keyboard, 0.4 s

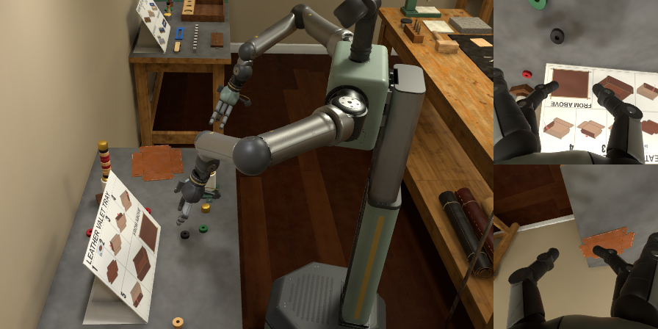R -78 1108 1890, -41 91 5, -12 0 -99, 53, tips 0 -36 145, 23 103 129, 0 35 146, -23 99 132. L -182 1141 1281, -40 92 -4, 7 -2 -100, 53, tips 0 36 145, 23 -102 129, 0 -35 147, -23 -102 129. Base. Camera 1291, 2 59 81, 100 -4 0

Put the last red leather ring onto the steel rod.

R> ring 0 -1 1 L> a50 f28 w68 q7
